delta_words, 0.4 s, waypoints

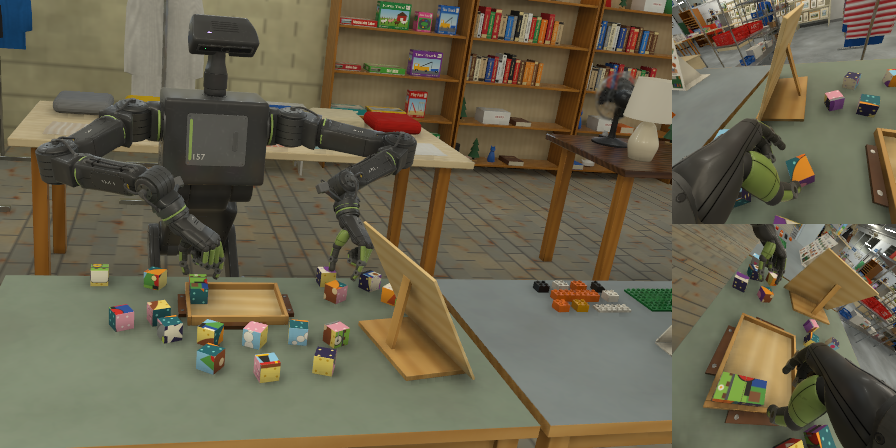R -230 651 1471, 0 100 4, 100 1 -9, 33, tips 15 13 124, 15 80 125, 6 43 74, -10 41 65, -21 39 59. L 91 670 1602, -26 92 -31, -77 -1 64, 34, tips 15 -13 125, 15 -80 126, 6 -44 74, -10 -40 66, -21 -39 59. Base. Camera 742, 4 33 94, 99 -11 0

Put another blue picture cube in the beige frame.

R right 13 near 45 tipaway 2 cw 32 tipright 1 open 1t500500500i500500500m500500500r500500501l500500500 L right 0 open 1t500501500i500500500m500500499r500500499l500500500
